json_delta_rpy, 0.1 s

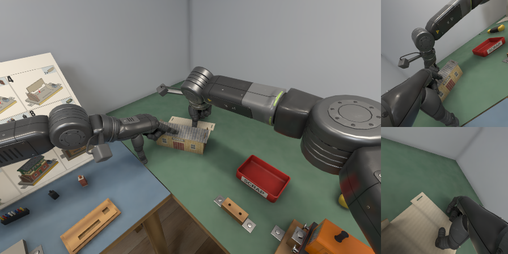R 678 30 -2, -7 0 -100, 100 -5 -7, 24, tips 17 20 106, 17 74 107, 6 44 75, -10 40 66, -22 39 60. L 517 123 44, 18 -33 -93, -64 67 -37, 73, tips 15 12 123, 15 -109 122, 6 -44 74, -10 -40 66, -22 -39 60. Base. Head 4 30. Camera 170 9 409, 76 6 -64, 7 -100 -1

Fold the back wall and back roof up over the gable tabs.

{"right": {"position": {"x": -2.3, "y": -0.3, "z": -0.8}}, "left": {"grip": 0.75}}
